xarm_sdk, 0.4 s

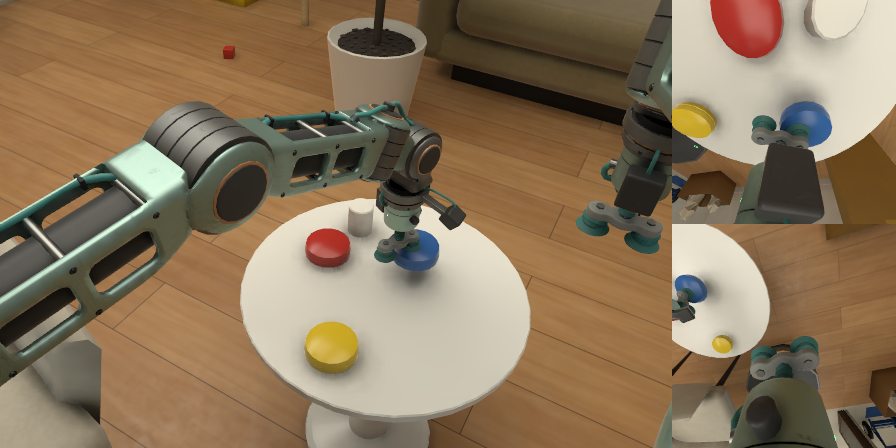R 631 -173 733, 0 0 -100, 0 -100 0, 40. L 722 92 503, 2 -1 -100, 87 -50 3, 0. Camera 105 -138 1115, 66 37 -65, 51 -86 3
right.set_servo_cartesian([630.6, -173.2, 732.8, -180.0, 0.0, 0.0])
right.set_gripper_position(850)
left.set_servo_cartesian([722.0, 92.4, 502.9, 178.5, -0.3, 60.0])
left.set_gripper_position(0)

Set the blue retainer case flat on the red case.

right.set_servo_cartesian([630.5, -173.0, 732.7, -180.0, 0.0, 0.0])
left.set_servo_cartesian([700.6, 174.5, 531.8, 180.3, 0.2, 60.0])
